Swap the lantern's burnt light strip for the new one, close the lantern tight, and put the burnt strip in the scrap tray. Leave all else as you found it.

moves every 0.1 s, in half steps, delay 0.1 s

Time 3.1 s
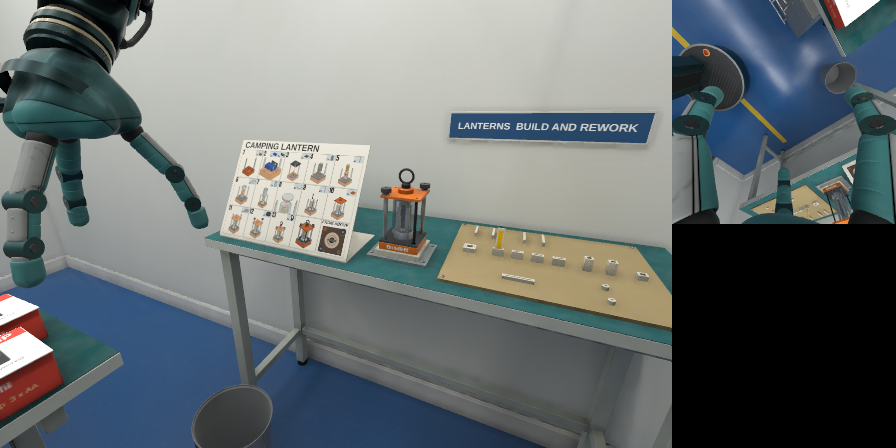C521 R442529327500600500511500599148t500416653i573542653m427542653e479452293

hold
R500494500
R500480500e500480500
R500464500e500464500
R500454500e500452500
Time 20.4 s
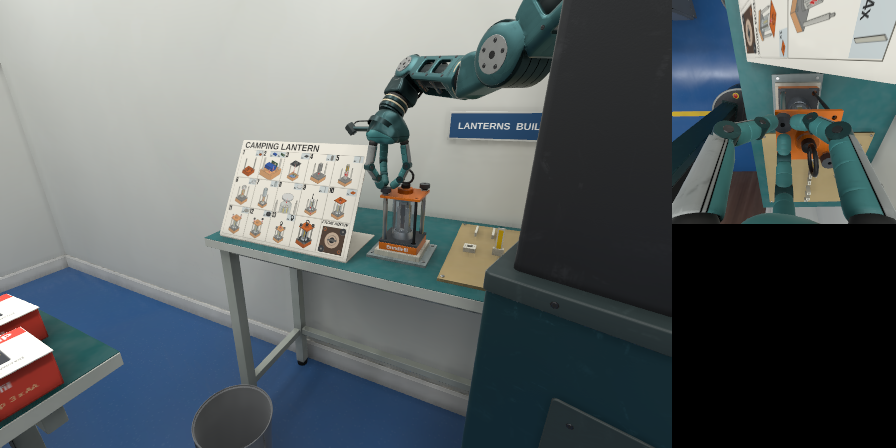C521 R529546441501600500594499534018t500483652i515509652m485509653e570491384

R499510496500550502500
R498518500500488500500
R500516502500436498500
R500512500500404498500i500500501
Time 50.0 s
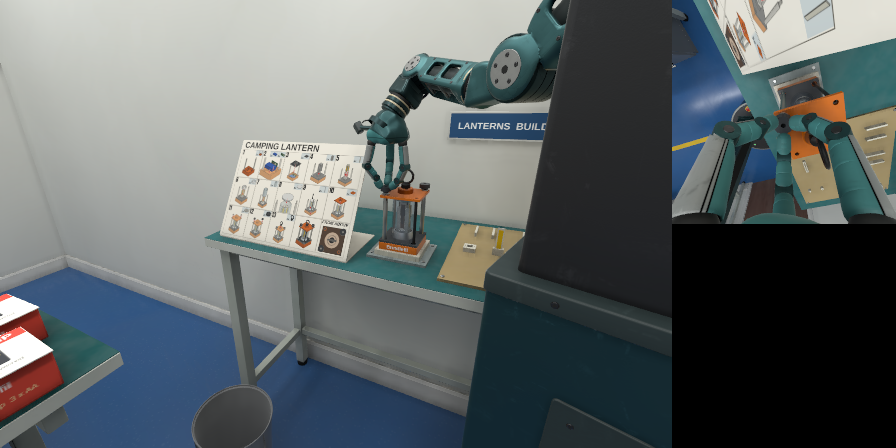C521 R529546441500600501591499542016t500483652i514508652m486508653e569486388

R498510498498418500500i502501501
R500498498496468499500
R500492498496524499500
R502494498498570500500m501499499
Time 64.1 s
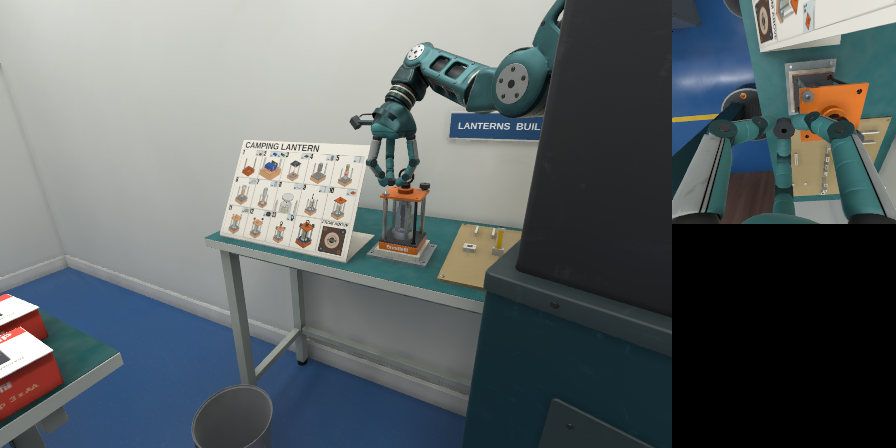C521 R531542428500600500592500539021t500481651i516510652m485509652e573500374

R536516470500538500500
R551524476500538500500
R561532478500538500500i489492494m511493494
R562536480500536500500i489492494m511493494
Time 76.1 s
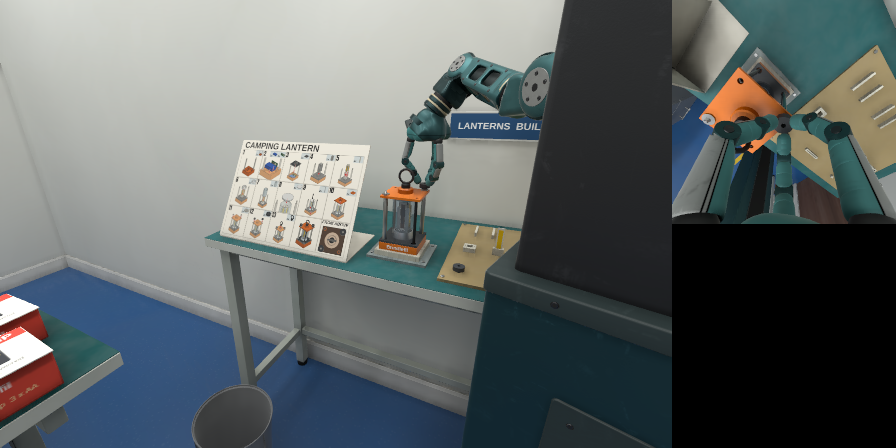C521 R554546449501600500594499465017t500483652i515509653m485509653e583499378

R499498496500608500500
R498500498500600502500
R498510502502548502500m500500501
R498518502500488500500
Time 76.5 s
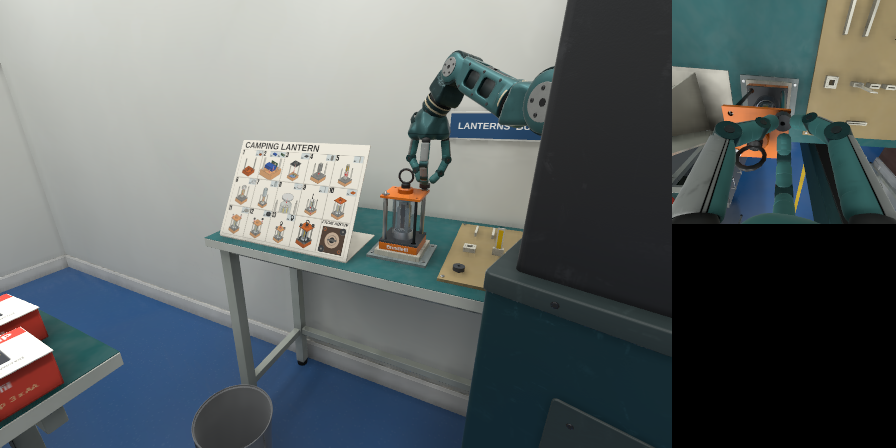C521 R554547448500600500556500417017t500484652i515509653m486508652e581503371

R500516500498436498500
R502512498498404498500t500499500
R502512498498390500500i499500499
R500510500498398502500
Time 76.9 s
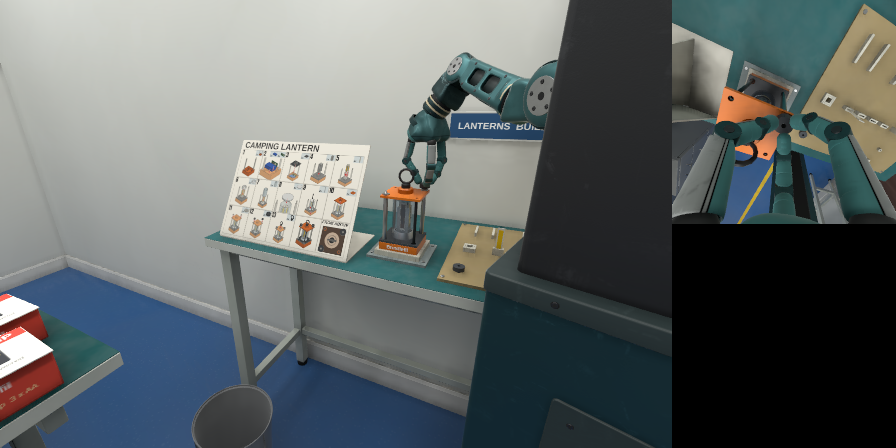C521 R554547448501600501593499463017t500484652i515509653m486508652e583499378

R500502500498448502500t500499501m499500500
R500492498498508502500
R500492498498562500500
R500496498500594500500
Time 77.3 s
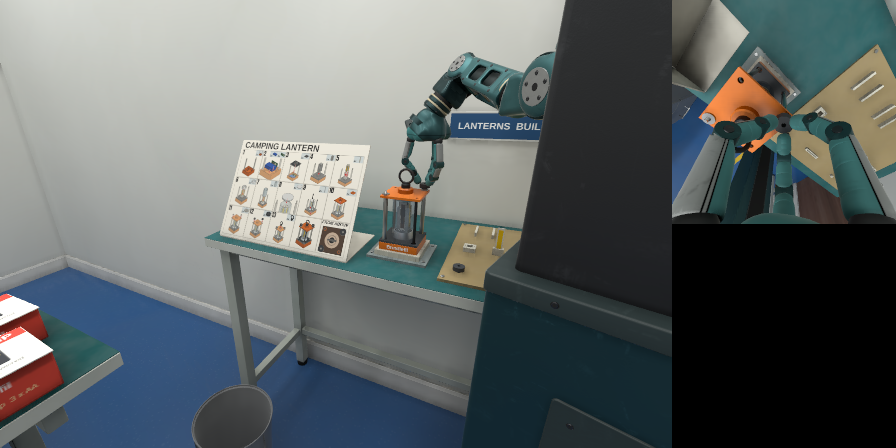C521 R554546449501600499593499465018t500483653i515508652m485509652e583499378

R498498498502606500500
R498500498502600500500t500501500
R498510500500548502500
R500518500500488500500
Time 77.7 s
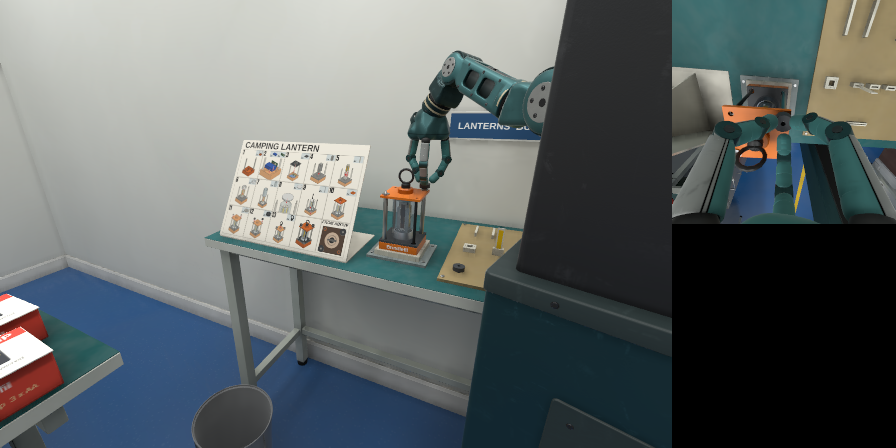C521 R554547448500600500556500417017t500483653i514508652m485509652e581503372

R502516500500438500500i500500501
R500514498498404500500
R500514500498390500500
R500512500498396500500m501500500
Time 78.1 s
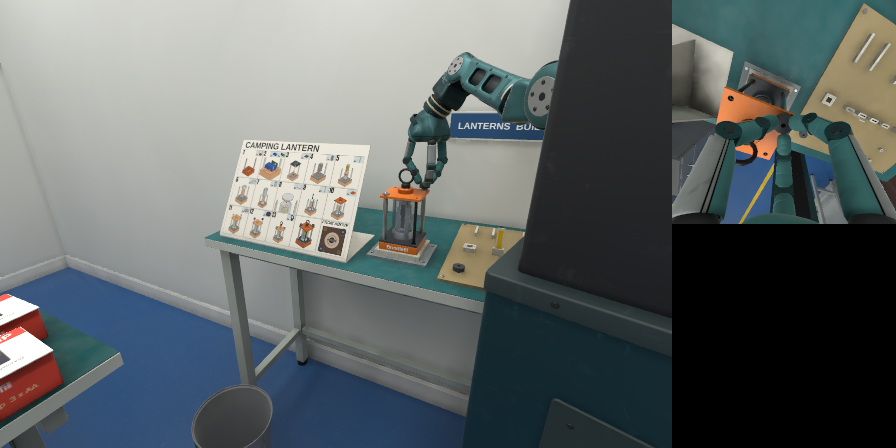C521 R554547449501600501593500462017t500483653i514508652m485509653e583499378

R498502500498448502500
R498494498496508501500t500500499i502501502
R500494498498560500500
R500496498500594500500
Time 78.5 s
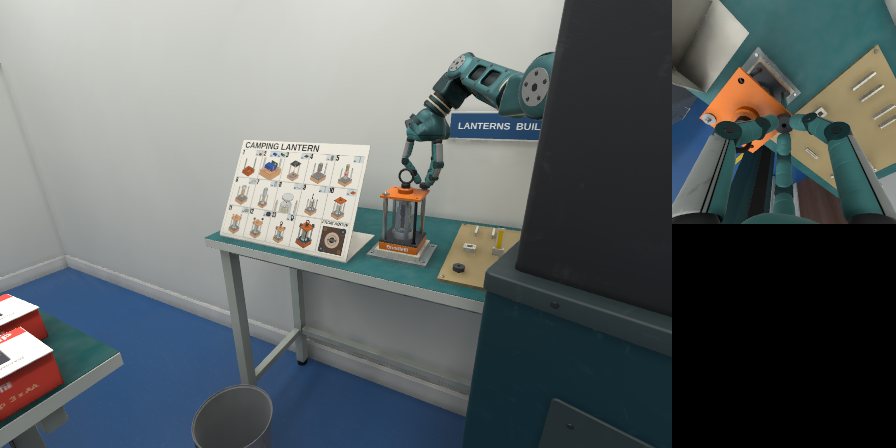C521 R554546449501600500594499465018t500484652i515509653m485508653e583499378

R501496496500608500500i499500499
R500498498500600502500t500500501
R498510500502548502500
R498520502500488500500
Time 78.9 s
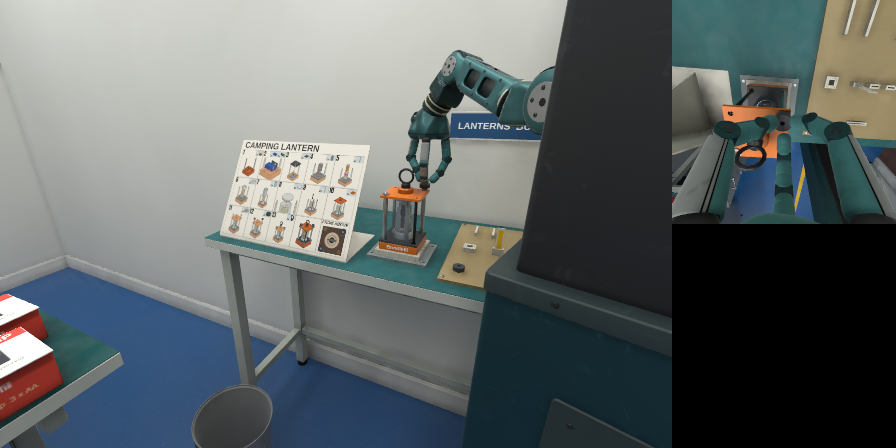C521 R554546448500600500556500417017t500483653i515508653m485508653e581503371

R500516500498436498500
R500512498498404498500t500499500
R502512500498390500500
R500510500498398502500
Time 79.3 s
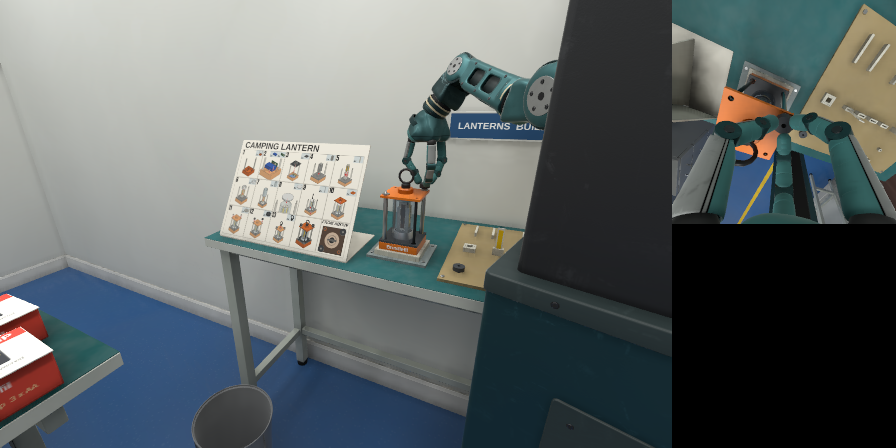C521 R554547449501600501593499463017t500483652i515508652m485508652e583499378

R500502500498448502500
R500492498498508502500
R500492498498560500500
R500496498500594500500
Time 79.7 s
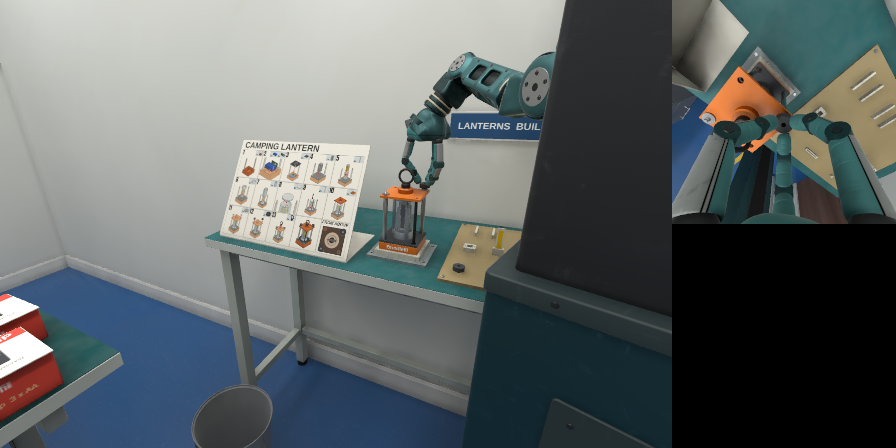C521 R554546449501600500594499465017t500483652i515508652m485508653e583499378

R498498498500608500500
R498500498502600500500
R498510500502548500500
R500518500500488500500
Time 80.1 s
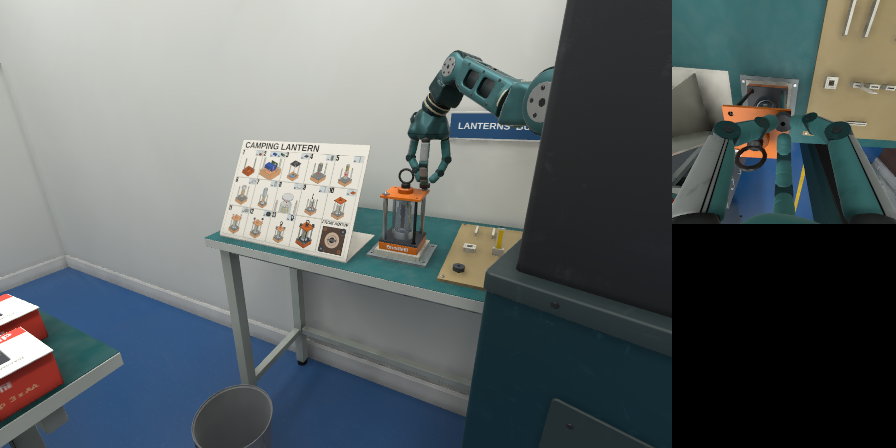C521 R554547448500600500556500417017t500483652i515508652m486508653e581503371

R502516500498438500500
R500512500498404500500
R500512500498390500500
R500510500498396502500
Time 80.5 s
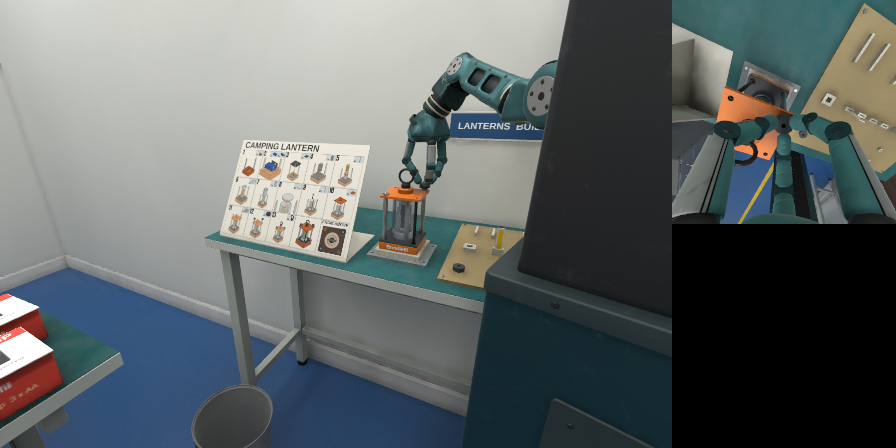C521 R554547448501600501593499463017t500483652i514508652m485508652e583499378

R500500500498448502500
R500492500498502502500
R500492498498516502500
hold
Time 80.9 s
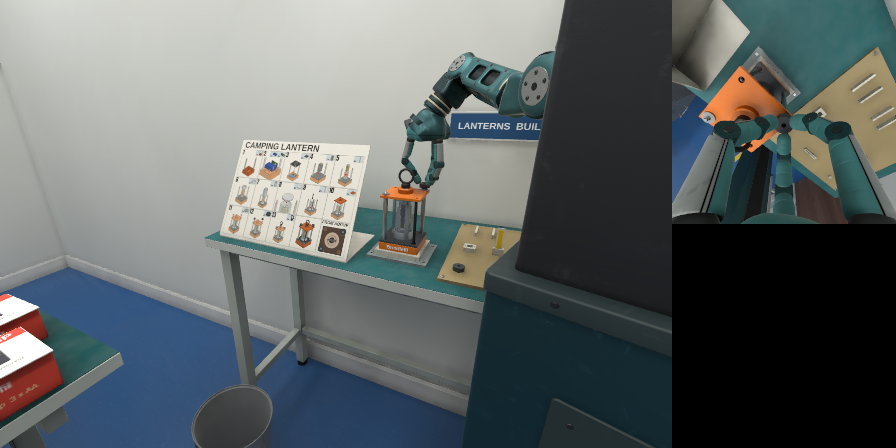C521 R554546449500600500598500478017t500483652i515509652m485508653e583497380

hold
hold
R500500502500546498500
R500500502500592498500
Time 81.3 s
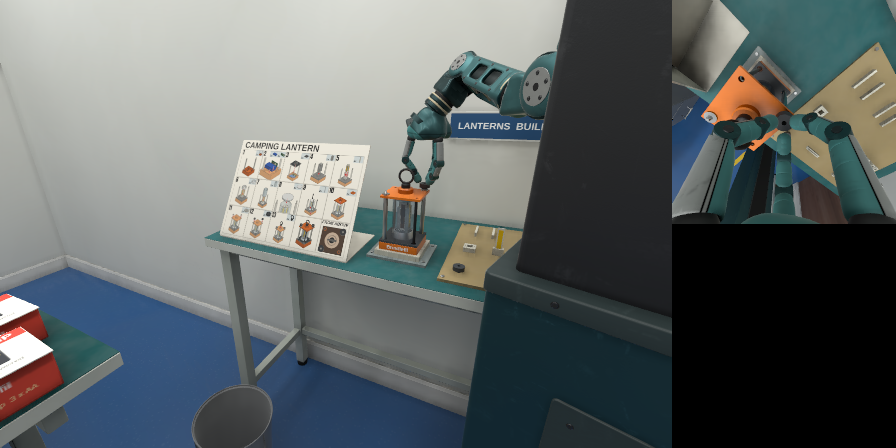C521 R554546449500600500594499465017t500483652i515508652m485508653e583498379

R498500498500608500500
R498500498502600500500
R498510498502548500500
R498518500502488500500
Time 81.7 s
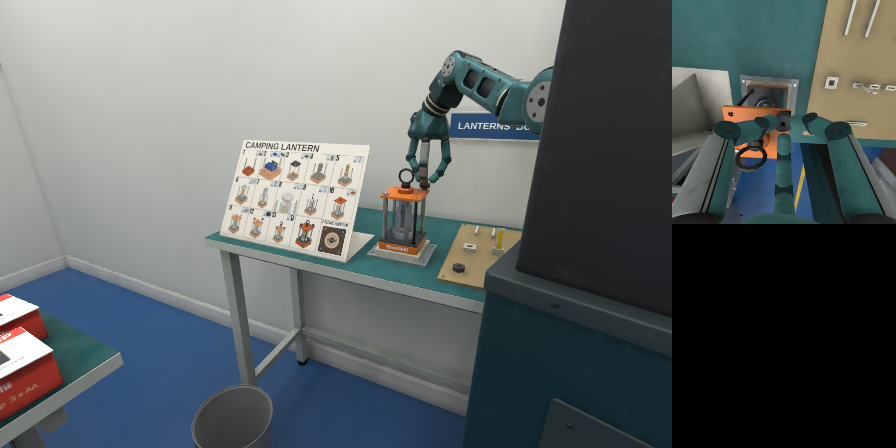C521 R554546448500600500556500417017t500483652i515508652m485508653e581503372

R502516500500436500500
R502512498498404500500
R500512500498390500500
R500510500498396500500
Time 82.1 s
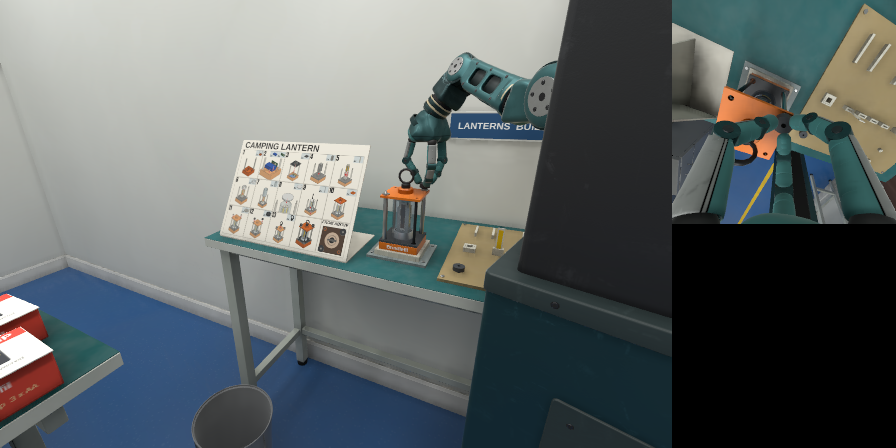C521 R554547448500600501593500463017t500483652i515508652m485508652e583499378

R500500500498446502500
R500492500498508502500
R500492500498562500500
R500496498500594500500
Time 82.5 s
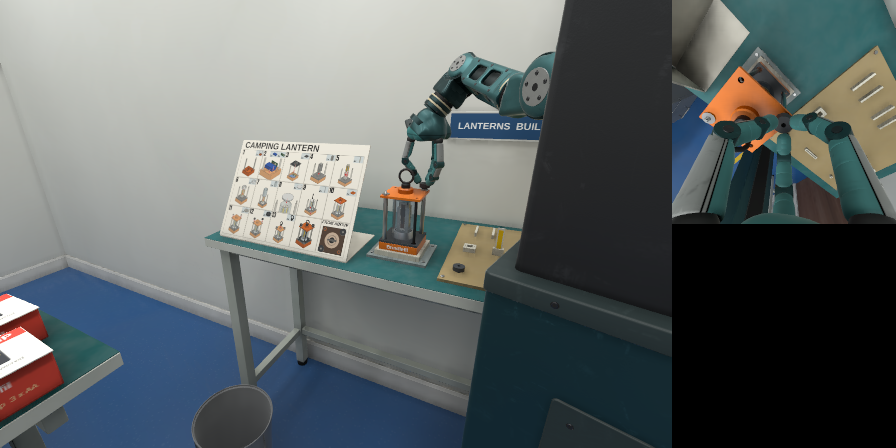C521 R554546449501600500594499465017t500483652i515509652m485508653e583499378

R499498496500608500500
R498500498500602500500
R498510500502550500500
R498518502502488500500
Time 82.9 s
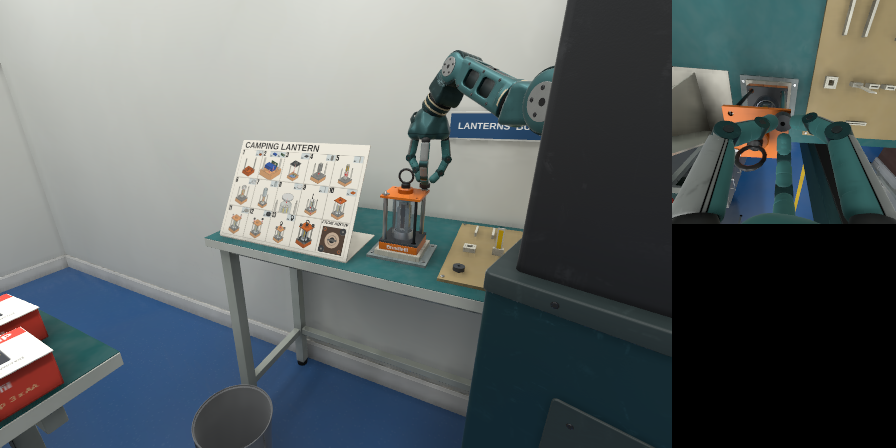C521 R554546448500600500556500417017t500483652i515508652m485508653e581503372

R500516500498436500500
R502512498498404500500
R502512498498388500500
R500510500498396500500
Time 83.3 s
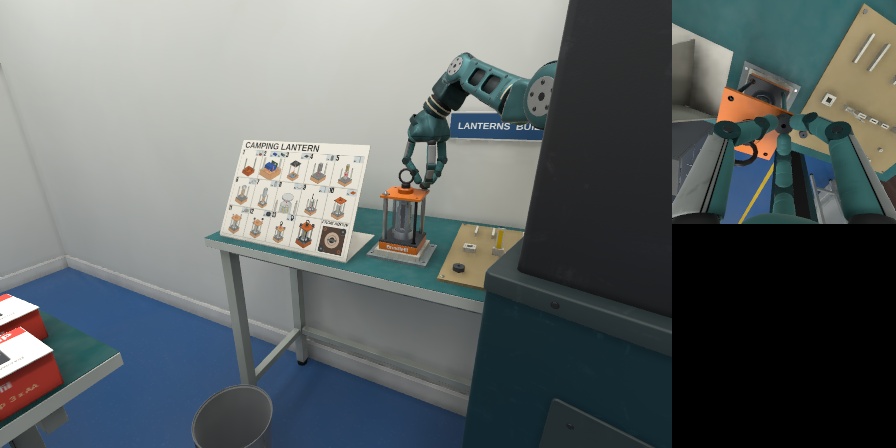C521 R554547448501600501593500463017t500483652i515509652m485508652e583499378

R500500500498448502500
R500492498498508502500
R500492498498560502500
R500494498500594500500
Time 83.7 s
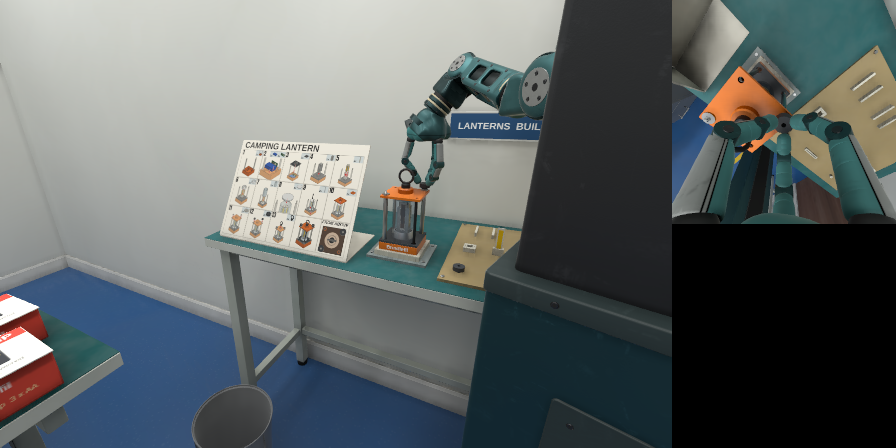C521 R554546449500600500594500466017t500483652i515509652m485508653e583499378

R498498498500608500500
R498500498500602500500
R498510500502550500500
R498518502502488500500
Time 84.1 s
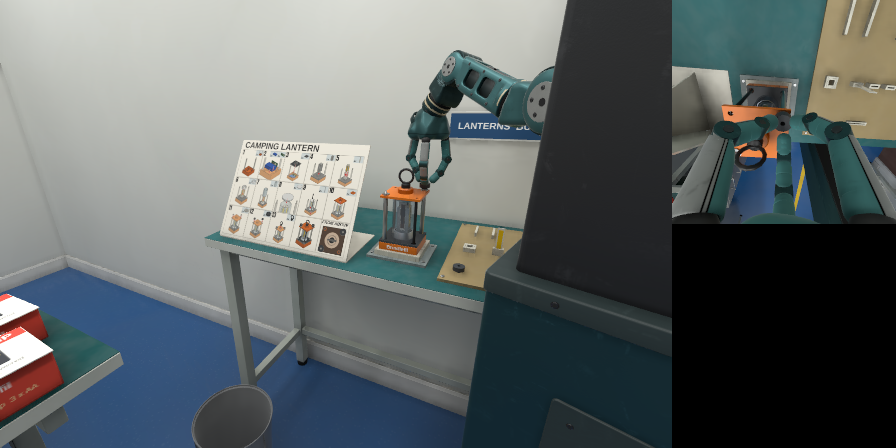C521 R554546448500600500556500417017t500483652i515508652m486508653e581503371

R502516500498436500500
R502512498498404500500
R502512500498390500500
R500510500498396500500
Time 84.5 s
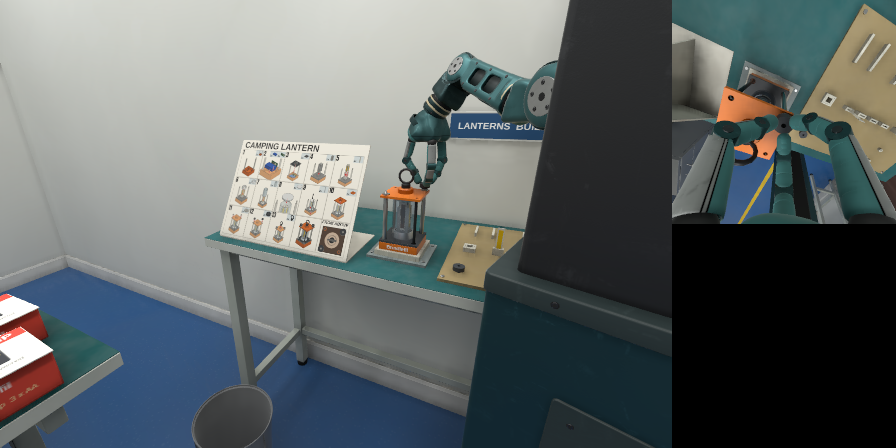C521 R554547448501600501593500463017t500483652i515508652m485508652e583499378

R500502500498446502500
R500492500498508502500
R500492498498562500500
R500496498500594500500
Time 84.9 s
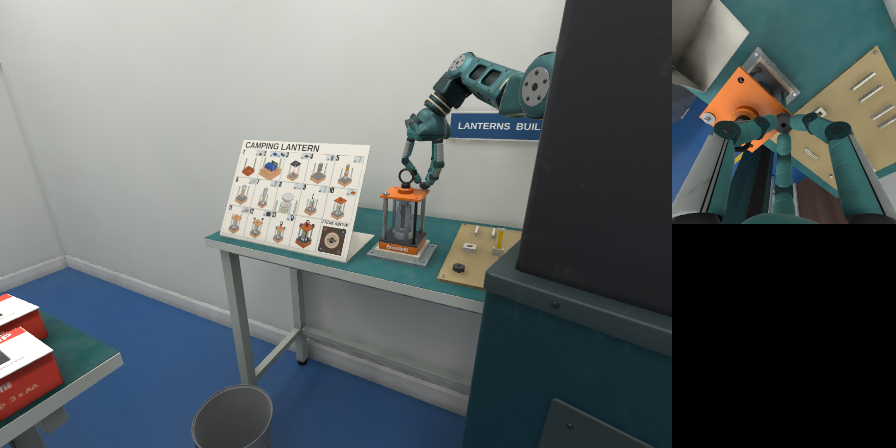C521 R554546449501600500594499465017t500483652i515509652m485508653e583499378

R498498498500608500500
R498500498500602502500
R498510500502548502500
R500518500502488500500
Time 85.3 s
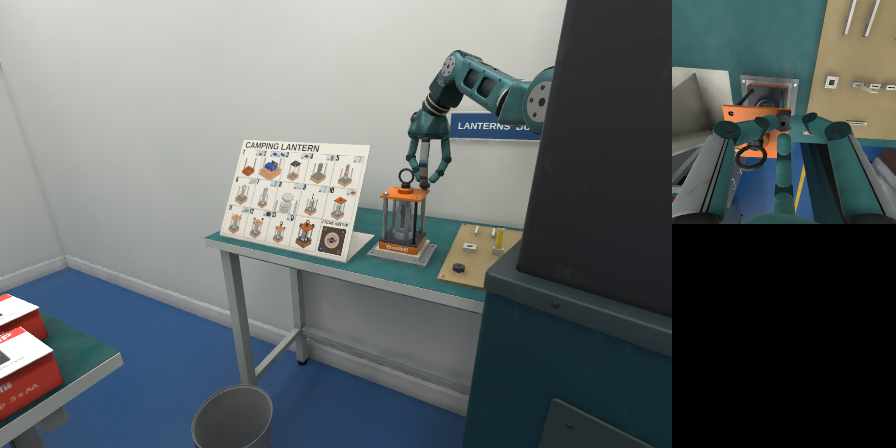C521 R554546448500600500556500417017t500483652i515508652m486508653e581503372

R500516500500436498500
R500512498498404498500
R502512500496390499500
R500510500496396501500
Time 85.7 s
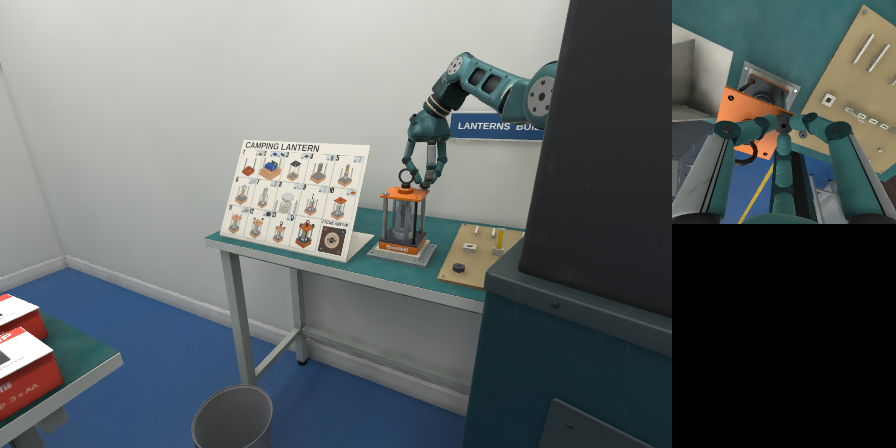C521 R554547448501600501593499463017t500483652i515508652m485508652e583499378

R500500500498446502500
R500492500498508502500
R500492498498562500500
R500494498500594500500
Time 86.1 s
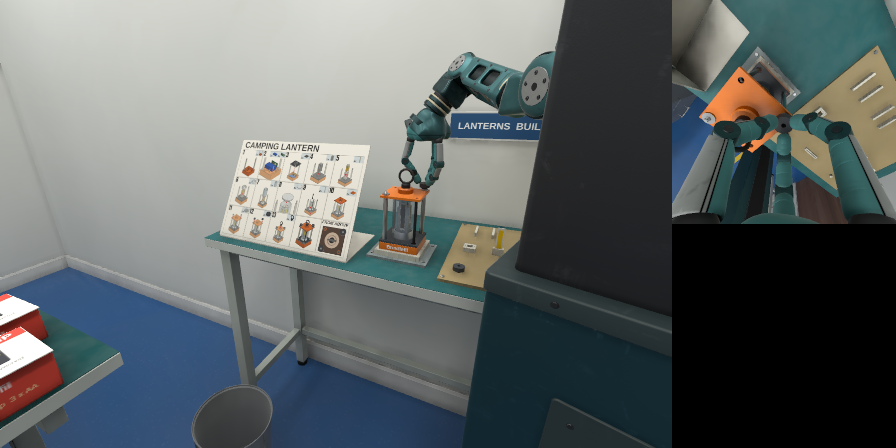C521 R554546449501600500594499465018t500483652i515509652m485508653e583499379

R499498496502608500500
R498500498502602500500
R498510500500550502500
R498518502500488500500
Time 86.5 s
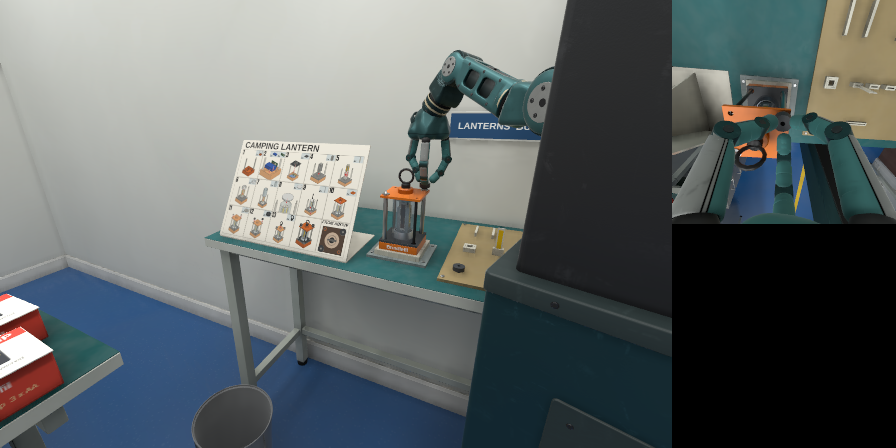C521 R554546448500600500556500417017t500483652i515508652m485508653e581503372

R502516500500436500500
R502512498498404500500
R500512500498390500500
R500510500498396500500
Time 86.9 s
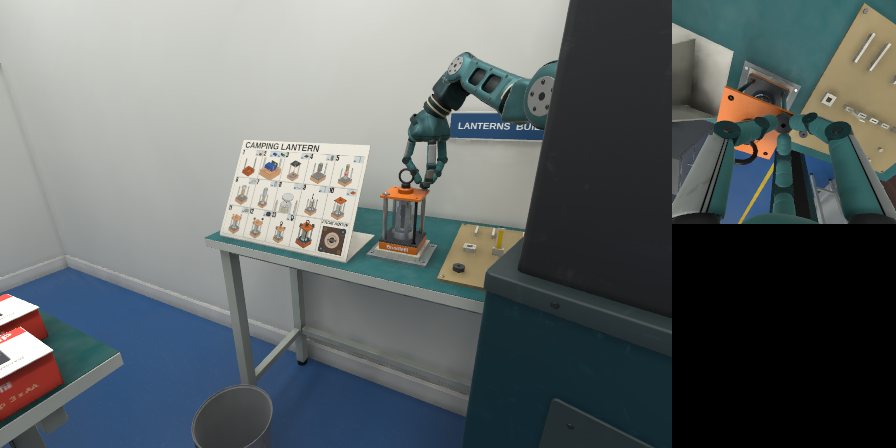C521 R554547448501600501593500463017t500483652i514508652m485508653e583499378

R500502500498446502500
R500492500498508502500i500500501
R500492498498562500500
R500496498500594500500
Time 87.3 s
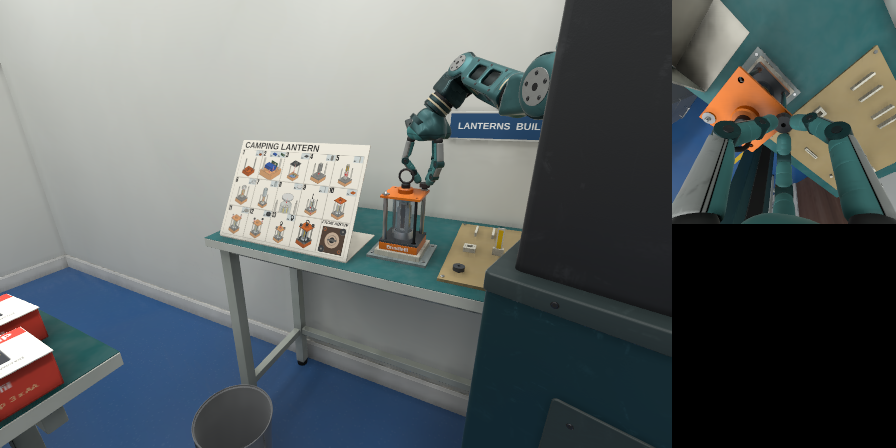C521 R554546449501600500594499465017t500483652i515509653m485508653e583499378

R498498498500608500500
R498500498502600500500
R498510500502548500500
R498518500500488500500
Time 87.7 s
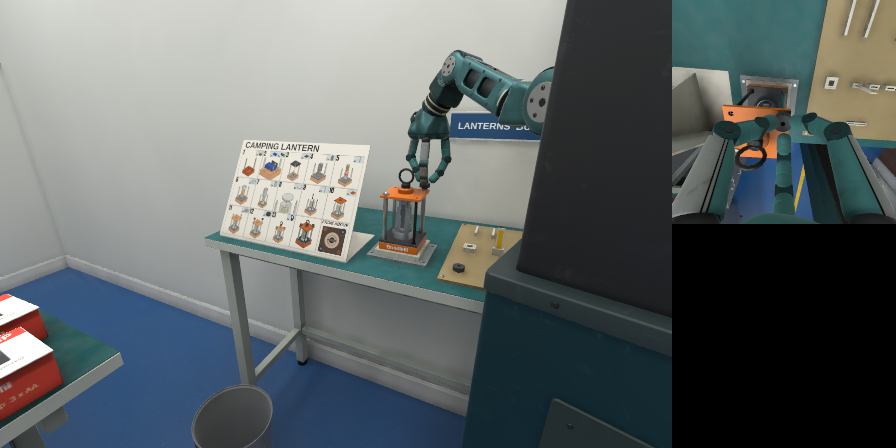C521 R554546448500600501556500417017t500483652i515508653m485508653e581503371

R500516500498438500500
R500512498498404500500
R500512500498388500500
R500510500498396502500
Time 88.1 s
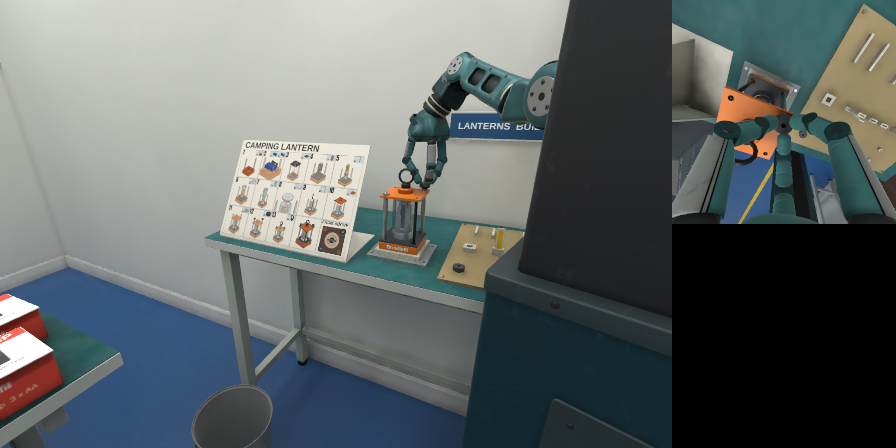C521 R554547448501600501593499463017t500483652i515508653m485508652e583499378

R500500500498448502500
R500492500498500502500i500500499
R500492498498514502500
hold
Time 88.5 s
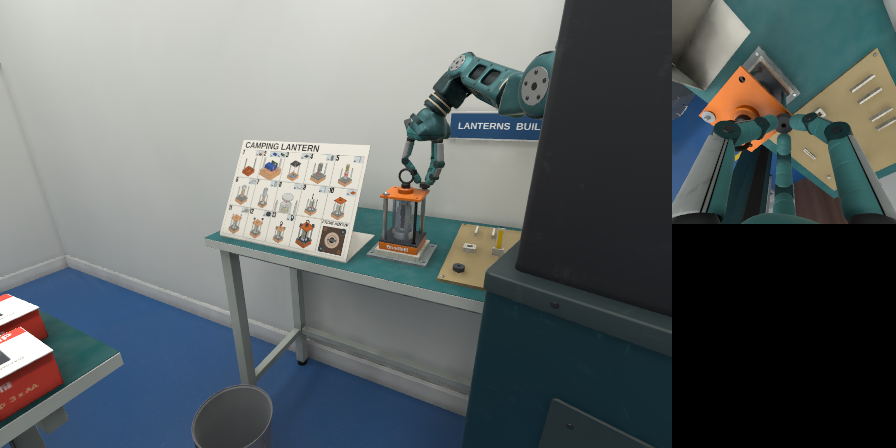C521 R554546449500600500598500479017t500483652i514508652m485508653e583497380

R500498498500502500500i500500501
Ri500500501
hold
R500500502500506500500
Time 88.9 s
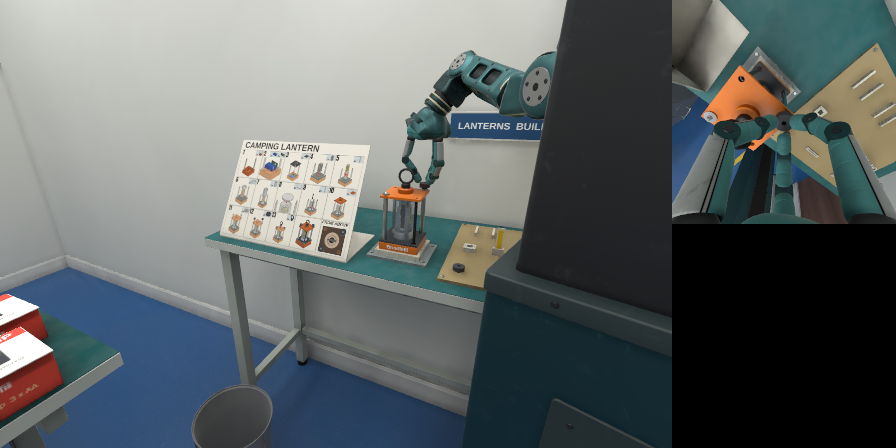C521 R554546448500600500598500478017t500483652i515508653m485508653e583497380

R500500500500546500500
R500500498500588500500
R498500498500606500500
R498500498502600500500
